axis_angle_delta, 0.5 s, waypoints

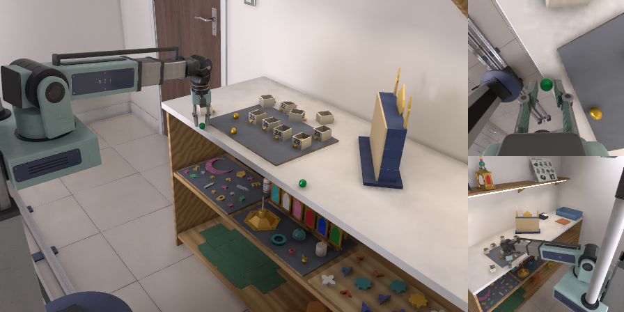R 656 150 30, 0 0 -100, 90 -43 0, 30. Base. Camera -218 -1245 801, 52 70 -49, 81 -59 1

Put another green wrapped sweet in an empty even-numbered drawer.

position: 0.0 0.0 0.0; gripper: 1.8
base: 0.0 0.0 0.0
